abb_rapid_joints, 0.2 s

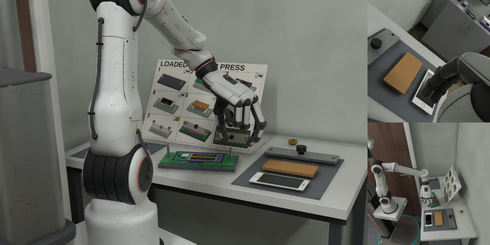R joints -23 3 114 -64 86 87, 526 49 111, 0 0 -100, 28 -96 0, 56, tips 22 28 177, 34 105 178, 9 105 178, -14 57 94, -31 56 85. Torso joints 433. Base. Camera -497 -710 519, 70 66 -27, 68 -73 -3
MoveAbsJ [-22.7,2.9,114.0,-64.0,85.8,86.7], vmax, fine, tool0;
g_MoveTo 55.9;
Set_thumb [21.6,28.0,176.6];
Set_index [33.6,105.1,178.0];
Set_middle [9.1,105.3,178.1];
Set_ring [-14.0,57.0,94.3];
Set_little [-30.6,55.5,84.6];
Set_torso [432.9];
Set_base [0.0,0.0,0.0];

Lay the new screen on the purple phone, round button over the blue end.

MoveAbsJ [-21.3,5.8,110.7,-64.4,91.8,89.8], vmax, fine, tool0;
g_MoveTo 56.0;
Set_thumb [21.3,28.4,176.6];
Set_index [33.6,105.6,178.0];
Set_middle [9.2,104.8,178.1];
Set_ring [-14.1,56.7,94.1];
Set_little [-30.4,55.5,84.6];
